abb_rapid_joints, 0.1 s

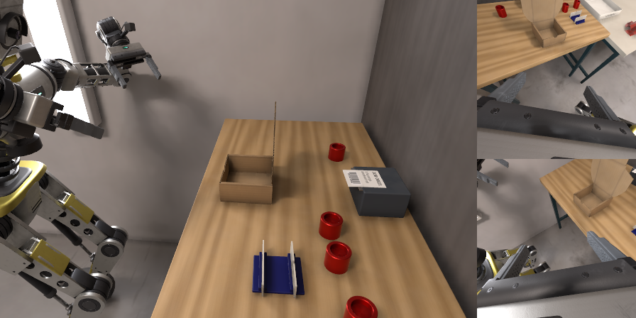R joints 25 75 25 121 -58 91 -13, 332 -276 282, 40 65 -65, 86 -52 0, 110. L joints 58 58 -16 137 -87 86 19, 366 155 245, 50 -58 -65, -76 -65 -1, 110. Torso joints 346. Base. Camera 618 -848 533, 4 86 -51, 100 -6 -2
T_ROB_R: MoveAbsJ [24.6,75.1,24.6,121.3,-58.4,91.3,-13.0], vmax, fine, tool0;
T_ROB_R: g_MoveTo 110.0;
T_ROB_L: MoveAbsJ [57.8,58.4,-16.4,136.6,-86.6,86.2,19.1], vmax, fine, tool0;
T_ROB_L: g_MoveTo 110.0;
Set_torso [346.4];
Set_base [0.0,0.0,0.0];

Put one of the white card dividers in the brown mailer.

T_ROB_R: MoveAbsJ [21.5,72.8,23.7,124.4,-68.6,85.2,-8.8], vmax, fine, tool0;
T_ROB_L: MoveAbsJ [63.3,51.3,-25.4,130.4,-97.4,86.4,22.0], vmax, fine, tool0;
